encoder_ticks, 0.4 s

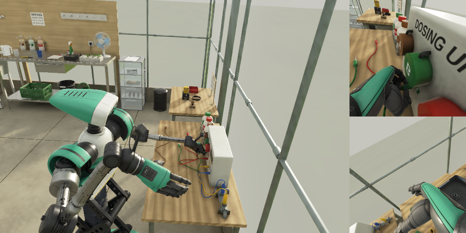R joints 92 60 -33 91 -94 89 -102, 521 -287 583, 27 78 -56, 89 -43 -16, 96, tips 15 -12 123, 21 106 124, 4 106 125, -13 107 122, -28 104 102. L joints 10 48 0 85 8 -67 127, 523 593 65, 68 5 -73, 26 -95 17, 0, tips 13 -38 104, 18 -61 108, 7 -45 62, -10 -43 55, -22 -42 51. Torso joints 291. Base. Camera 679 -890 1111, -24 86 -45, 96 29 5
3095,2734,1675,3081,980,3056,882,96,15,-12,123,21,106,124,4,106,125,-13,107,122,-28,104,102,2164,2589,2053,3019,2135,1286,3490,0,13,-38,104,18,-61,108,7,-45,62,-10,-43,55,-22,-42,51,291,0,0,2048

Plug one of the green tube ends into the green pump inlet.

3096,2734,1675,3082,980,3056,882,96,15,-12,123,21,106,124,4,106,125,-13,107,122,-28,104,102,2144,2592,2064,3034,2141,1290,3489,0,22,-65,83,26,-29,83,7,-45,62,-10,-43,55,-21,-42,51,291,0,0,2048
